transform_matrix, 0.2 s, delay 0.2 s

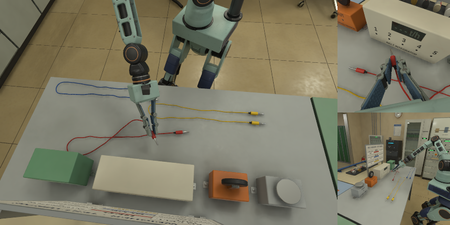R 605 119 106, 53 51 -68, 83 -47 29, 13. Camera 769 321 754, -36 -26 -90, -54 84 -3
matrix: 0.171 0.830 0.530 0.605 0.719 -0.473 0.509 0.119 0.674 0.294 -0.678 0.106; gripper: 0.013

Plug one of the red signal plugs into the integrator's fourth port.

matrix: 0.346 0.670 0.656 0.614 0.577 -0.704 0.415 0.102 0.740 0.235 -0.630 0.102; gripper: 0.000
